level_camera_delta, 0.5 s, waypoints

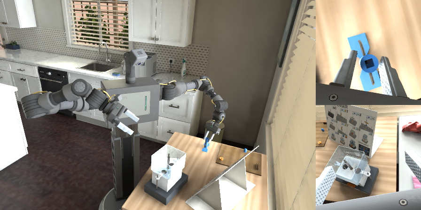R -94 527 899, 81 58 -11, -13 0 -99, 110. L 416 944 1434, -39 87 -32, -64 0 77, 36. Base. Camera 1016, 2 42 91, 100 -4 0

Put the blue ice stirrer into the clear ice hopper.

R500500500 L500499499500500500482
